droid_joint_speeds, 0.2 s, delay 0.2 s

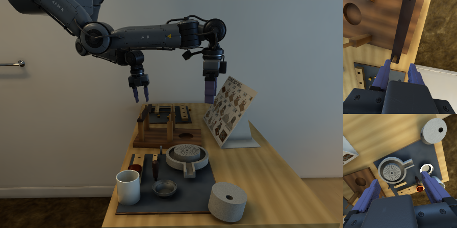R joints 40 -8 -10 58 2 -98 10, 631 -120 314, 0 0 -100, 0 -100 0, 94. L joints -30 16 -16 121 -3 -83 -54, 260 211 192, 11 6 -99, -97 -20 -12, 41. Torso joints 719. Base. Camera 700 -951 528, -23 92 -32, 97 24 -1

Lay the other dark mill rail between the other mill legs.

[0.01, 0.00, 0.00, -0.01, 0.00, 0.00, 0.00, 0.00, -0.53, 0.00, 0.61, 0.01, -0.17, 0.59, -0.01, 0.56, 0.000, 0.000, 0.000, 0.00]
